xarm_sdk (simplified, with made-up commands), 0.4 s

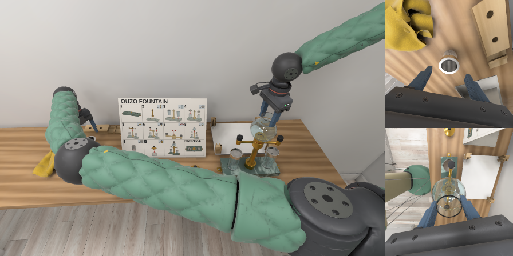R 494 230 328, 0 0 -100, 92 38 0, 54. L 554 1034 101, -16 -21 -97, 80 -60 0, 78. Base. Camera -89 486 816, 72 3 -69, 7 -100 2
right.set_servo_cartesian([493.7, 229.5, 328.5, 180.0, 0.1, 112.6])
right.set_gripper_position(414)
left.set_servo_cartesian([554.1, 1034.2, 101.3, 180.0, 15.1, 53.3])
left.set_gripper_position(604)
base.move(0.0, 0.0, 0.0)

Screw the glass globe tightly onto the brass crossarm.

right.set_servo_cartesian([493.7, 229.1, 328.9, 179.8, 0.2, 134.1])
right.set_gripper_position(515)
left.set_servo_cartesian([553.7, 1034.7, 100.9, 180.0, 15.1, 53.3])
